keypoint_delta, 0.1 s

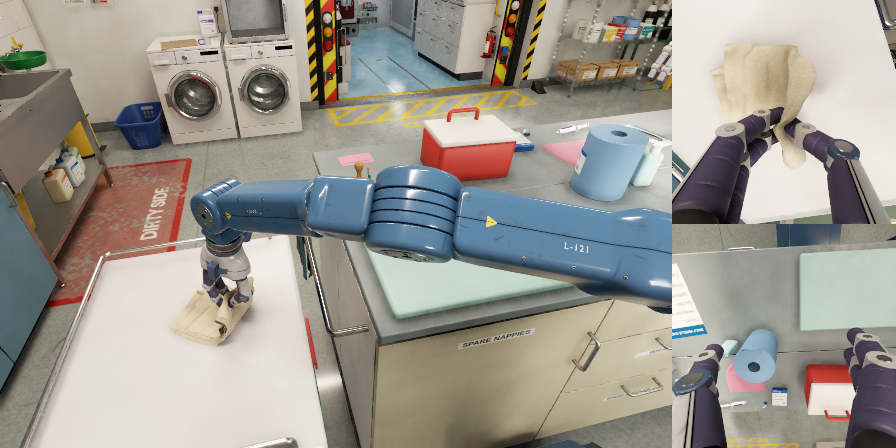R 741 254 855, 0 100 0, -98 0 -21, 126, tips 0 -75 146, 12 74 147, -12 74 147. L -227 565 522, -16 98 7, 91 18 -38, 0, tips 0 8 145, 12 -4 147, -12 -4 148. Camera 676, -2 59 80, 100 3 0

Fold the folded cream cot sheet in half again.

R500500500500500500500500500 L488480505487499505479494508t500475486i500519490m500522488
